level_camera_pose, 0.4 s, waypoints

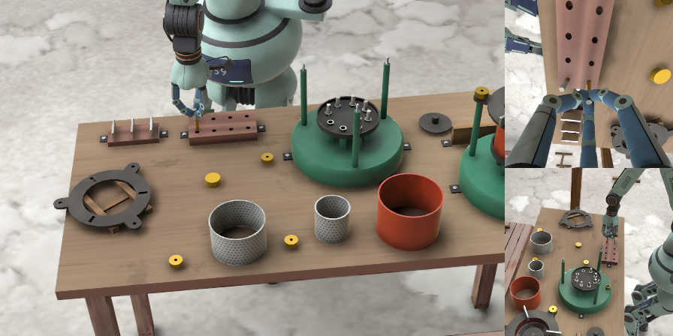R -195 1197 1588, 0 100 1, -31 0 -95, 3, tips 0 -9 146, 8 4 146, -9 5 146. Base. Camera 1289, -3 66 75, 100 5 0
R451799647500600501469500405003t500500500i500500500m500500500 B500500500

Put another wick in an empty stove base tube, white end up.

R464786643500600501469500405003t500514492i481489486m520489486
